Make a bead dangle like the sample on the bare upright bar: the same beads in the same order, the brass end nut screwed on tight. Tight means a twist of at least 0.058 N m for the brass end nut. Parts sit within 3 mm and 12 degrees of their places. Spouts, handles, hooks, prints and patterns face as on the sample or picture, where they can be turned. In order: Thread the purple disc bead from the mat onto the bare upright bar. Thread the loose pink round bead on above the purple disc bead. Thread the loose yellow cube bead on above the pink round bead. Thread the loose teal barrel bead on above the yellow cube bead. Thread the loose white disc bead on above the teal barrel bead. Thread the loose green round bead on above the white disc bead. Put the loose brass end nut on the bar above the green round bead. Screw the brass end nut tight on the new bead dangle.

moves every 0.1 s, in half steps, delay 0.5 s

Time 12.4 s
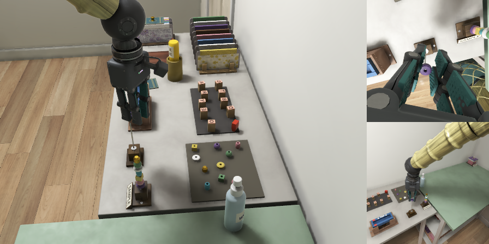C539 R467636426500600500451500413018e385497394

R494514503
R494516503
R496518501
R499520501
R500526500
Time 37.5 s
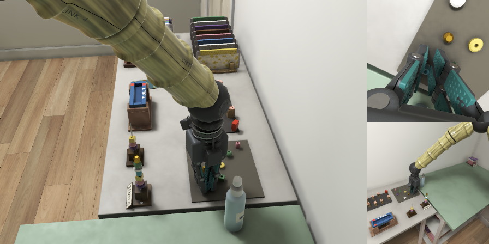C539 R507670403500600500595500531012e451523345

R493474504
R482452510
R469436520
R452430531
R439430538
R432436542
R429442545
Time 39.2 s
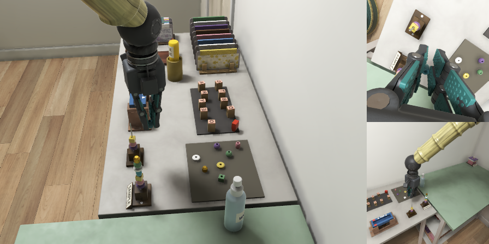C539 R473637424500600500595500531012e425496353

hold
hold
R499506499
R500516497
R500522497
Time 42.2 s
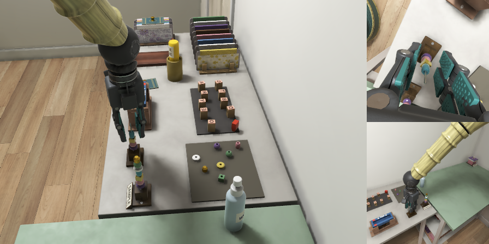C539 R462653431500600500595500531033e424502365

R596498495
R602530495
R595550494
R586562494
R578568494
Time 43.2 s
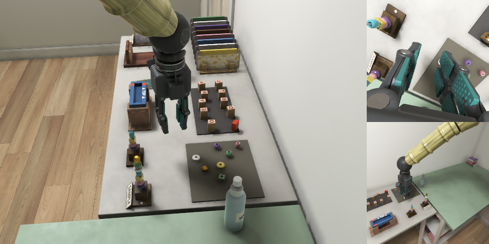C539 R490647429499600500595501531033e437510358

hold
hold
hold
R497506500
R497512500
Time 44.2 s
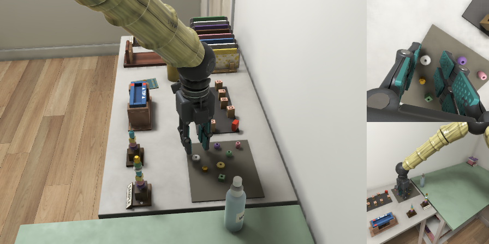C539 R502662428500600500595500531033e445523361

R500512500
R499506501
R499504501
hold
hold
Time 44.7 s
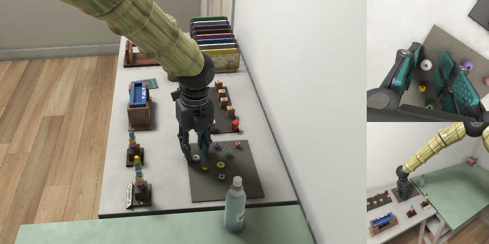C539 R502668428500600500595500531033e446527362

R499498499500500500480
hold
hold
hold
hold
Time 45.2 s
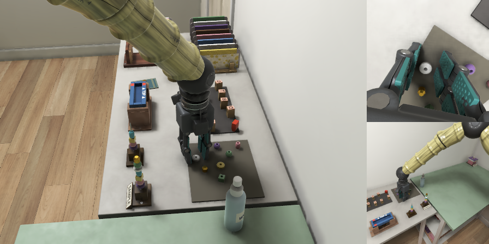C539 R502670428500600500595500531033e447528363

R499500501500500500493
R499500501500500500504
hold
hold
hold
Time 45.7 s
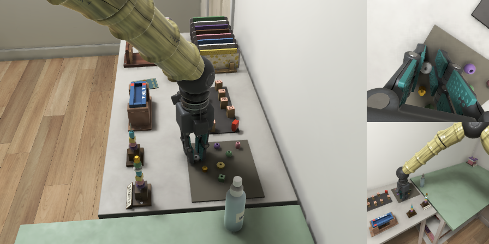C539 R502670428500600500595500531019e447528363

hold
R497488500
R493474501
R479452504
R463436505
R448424507
R435422508
R428426509
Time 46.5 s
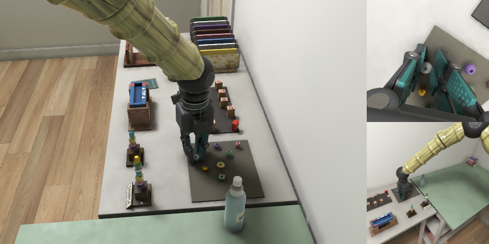C539 R501669428500600500595500531019e447527363

R425430509
R422434509
R419440509
R419452509
R426466511499500501500
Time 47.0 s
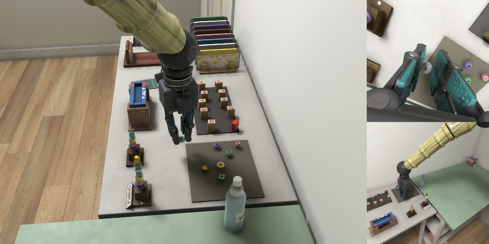C539 R491653429500600501595500531019e438513360

R449488508
R473506504
R490512501
hold
hold
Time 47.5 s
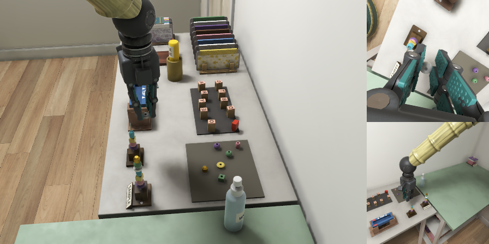C539 R469636432500600501595500531019e423496358

hold
R499504496
R499512493
R499516490
R499516493
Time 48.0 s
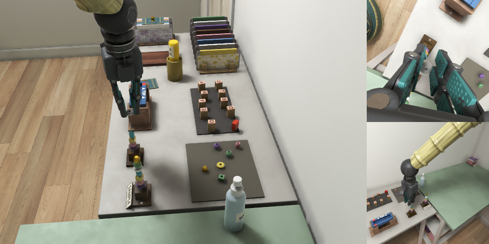C539 R462636433500600500595500531019e419494359

R499516496
R499516499
R499518499
R499520499
R500524500
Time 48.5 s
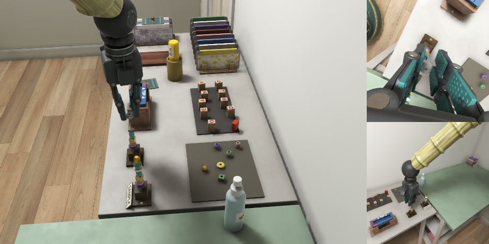C539 R462638431500600500595500531019e420494359

R500526500
R499520501
R499512501
R499508499
R499508499
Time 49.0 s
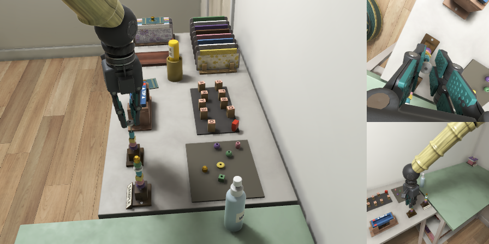C539 R462643431500600500595500531019e421497361

hold
hold
hold
hold
R500502500500500500512
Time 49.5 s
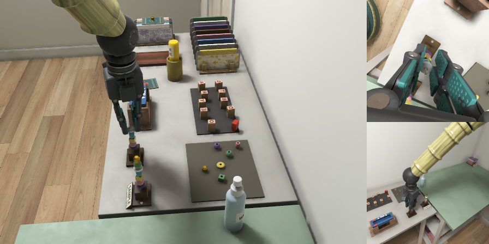C539 R462648431500600500595500531019e423499363

hold
hold
hold
R499496501
R501484501
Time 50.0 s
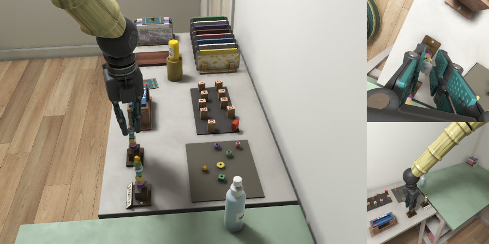C539 R462648431500600500595500531019e423499364

R506470500
R525454497500496500500
R551448498500490500500
R581468496500484500500
R600498497500478500500
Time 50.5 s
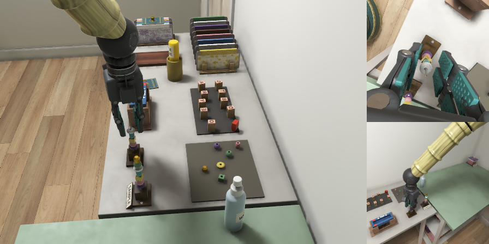C539 R462648431500600500595500531031e423499364

R608522495500476500500
R608532495500476500500
R603538494501476499500
R599544495500476497500
R598550497500476497500
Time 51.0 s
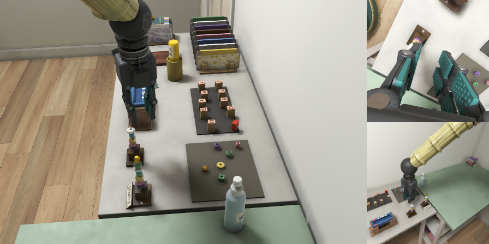C539 R470638430500600500593500536031e426499356

R595554497501476499500
R588556495501478499500
R576552495501480499500
R552540499501486499500
R527528502
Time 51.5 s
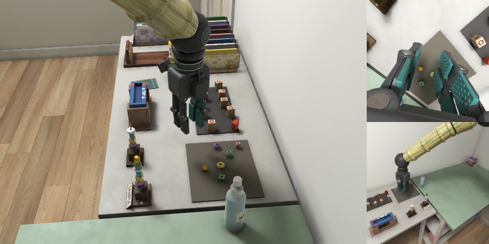C539 R498645429499600500583501556031e444517353

R508514500500498497500
R501502501
hold
hold
R497506500
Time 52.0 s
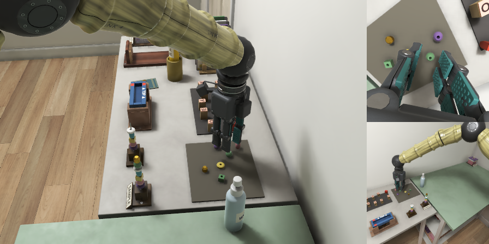C539 R523660428499600500569501572031e456537353

R497512500
R497516500
R499518499
R499522499
R499524501
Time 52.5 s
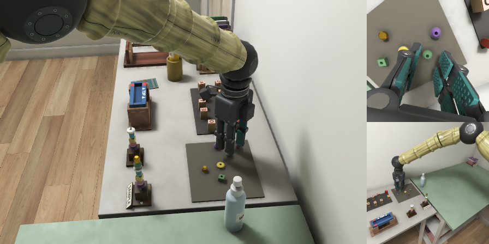C539 R524662428500600500569500573031e456539354

R499518501
R499510501
R499506499
hold
hold
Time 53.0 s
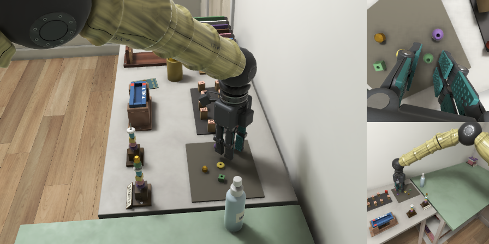C539 R524666428500600500569500573031e457541355

R499500501500500500478
hold
hold
hold
hold
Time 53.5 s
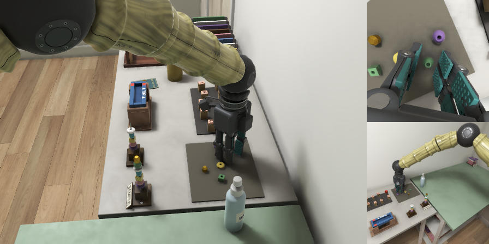C539 R524670428500600500569500573031e457543355

R500500500500500500495
hold
R499500499500500500504
hold
hold
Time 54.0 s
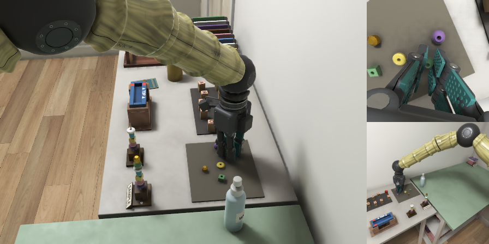C539 R524670428500600500569500573013e458543355

hold
R496486501
R493470501
R479444501
R460426502
R438420502
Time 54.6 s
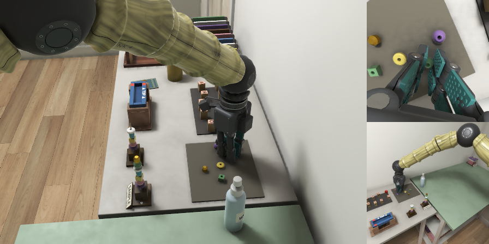C539 R524670428500600500569500573012e458543355

R419426504
R409438502
R404446502
R400452503
R397458503
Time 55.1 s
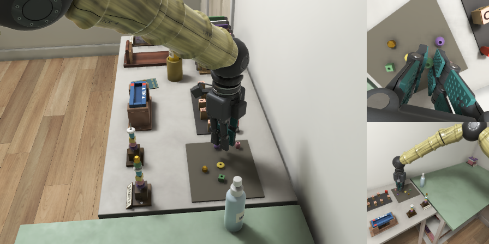C539 R519660428500600500569500573012e454534353

R394464503
R394466503
R400472503
R409478505
R433484504
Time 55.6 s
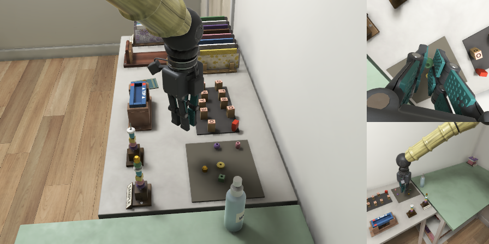C539 R495643428500600500569499573012e442513349

R459490501
R482496501
hold
hold
hold
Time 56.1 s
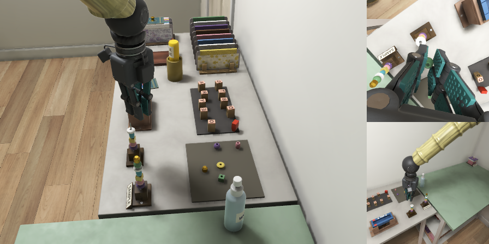C539 R469635429500600500569499573012e429498349

R499506499
R497514497
R499522496
R499522496
R497520497
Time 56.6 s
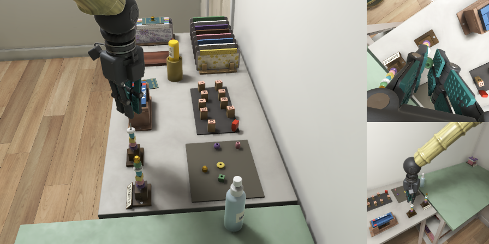C539 R463634429500600500569500573012e426496349

R499516499
R500516500
R500516500
R499518501
R499516501
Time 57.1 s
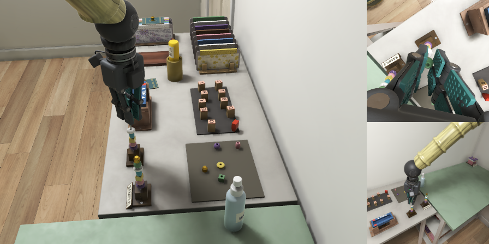C539 R463639428500600500569500573012e427497350

R499514501
R500510500
R500508500
R500506500
hold
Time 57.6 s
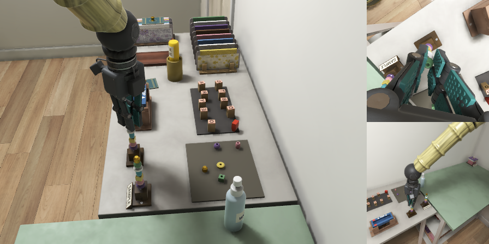C539 R463644428500600500569500573012e428499352

R497502500
hold
hold
hold
R500502500500498500514
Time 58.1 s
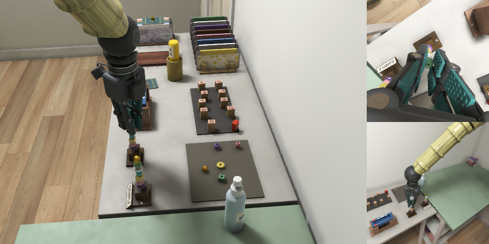C539 R463646428500600500569500573012e429501354

hold
R500500500500500500500
hold
hold
R501488499
R509478497
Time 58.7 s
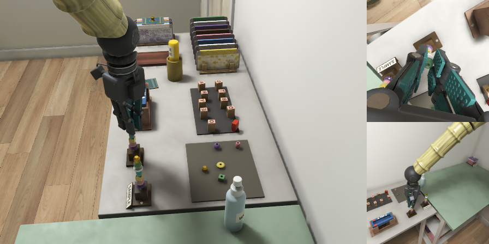C539 R463646428500600500568500573017e429501354

R530468493500504500500
R555468488500508500500
R577488481500512500500
R591514478500516500500
R594532478500518500500
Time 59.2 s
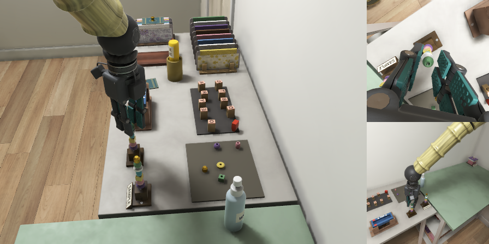C539 R463645428500600500568500573027e429500353

R589540480500518500500
R585548478499518499500
R581554480499518499500
R568558484500516497500
R554558486501514499500
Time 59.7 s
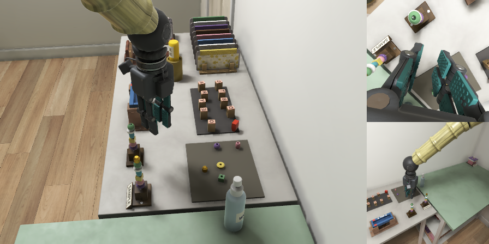C539 R479641424500600500574500567027e434503348

R533544490501510499500
R514528494
R503512500500502497500
hold
hold
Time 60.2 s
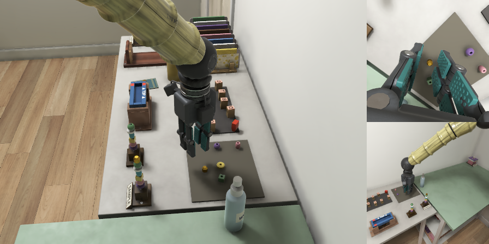C539 R503656418499600500585501553027e445517349

hold
R500506500
R499512501
R497516500
R499518499
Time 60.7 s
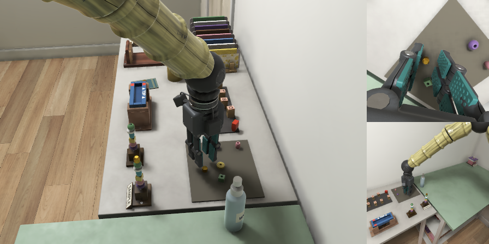C539 R506662417500600500587500549027e449523351

R499520499
R500520500
R499516501
R499510501
R499506501
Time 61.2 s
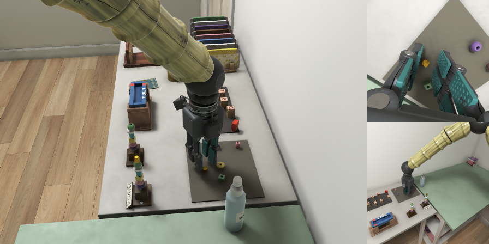C539 R506665417500600500587500549027e449524352

R499504499
hold
hold
R499498501500500500474
hold
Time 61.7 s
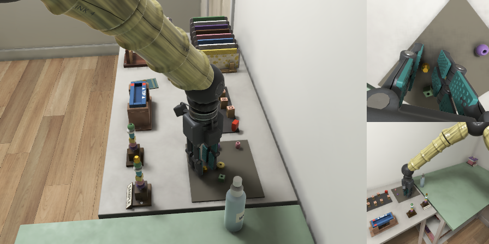C539 R506669417500600500587500549027e450527353

hold
hold
hold
hold
R497486500
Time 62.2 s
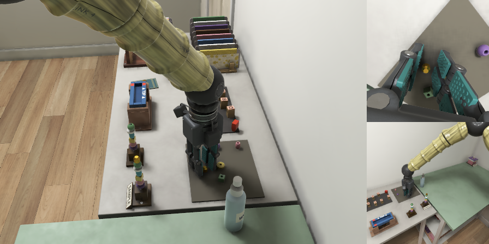C539 R506670417500600500587500549020e450527353

R493472501500496500500
R483452503500480500500
R472440505500460500500
R460436508500440500500
R452442508500428500500
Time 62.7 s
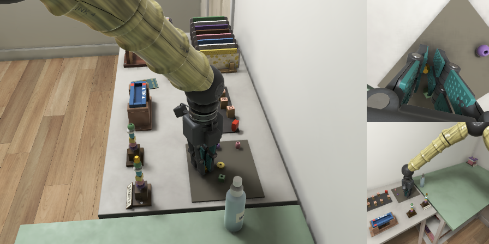C539 R506669417500600500587500549012e450527353

R448446509499424501500e499478448
R443450511499422501500
R442454512501422501500
R439456512501422501500
R438458511500424500500
